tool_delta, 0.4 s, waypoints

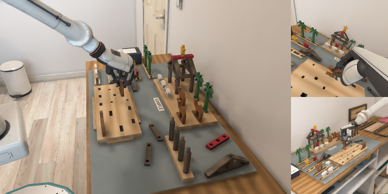R -111 488 870, -2 98 18, 98 -2 22, 7, tips 21 50 176, 34 78 179, 9 79 178, -14 59 80, -31 59 73. Base. Camera 630, -1 54 84, 100 1 0

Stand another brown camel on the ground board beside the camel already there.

R425488483500499500493t502515495i498491497m499493497r499502499l501500500 B500500500
